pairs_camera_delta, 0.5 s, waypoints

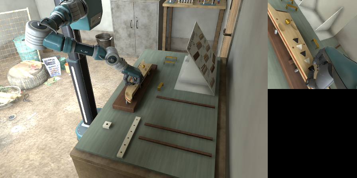R 1 -22 1105, 4 81 59, 98 -15 15, 12, tips 18 28 107, 17 66 108, 7 43 72, -10 40 63, -22 40 57. Base. Camera 700, -4 -81 -59

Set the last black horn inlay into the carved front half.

position x=+6 y=-4 z=-2 grip=+1 thumb thumb_x=+0 thumb_y=+0 thumb_z=+0 index index_x=+0 index_y=+0 index_z=-1 middle middle_x=-1 middle_y=+0 middle_z=+2 ring ring_x=+0 ring_y=+0 ring_z=+2 little little_x=+0 little_y=-1 little_z=+1 | base forward=+0 left=+0 turn_left=+0.0
